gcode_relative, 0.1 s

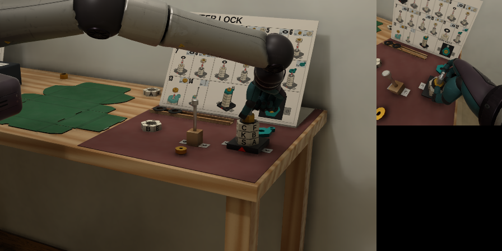R 418 -521 82, 8 40 -91, 100 -7 5, 20, tips 17 23 107, 17 71 107, 6 44 74, -10 40 66, -21 40 59. Base. Camera -751 -866 465, 87 37 -32, 39 -92 1

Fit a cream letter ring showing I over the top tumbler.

G91 G1 X0.0 Y0.3 Z17.7 A0.0 B0.0 C0.0 S21.3
M100 (thumb) -0.5 -2.0 0.0
M100 (index) -0.2 3.7 -0.8
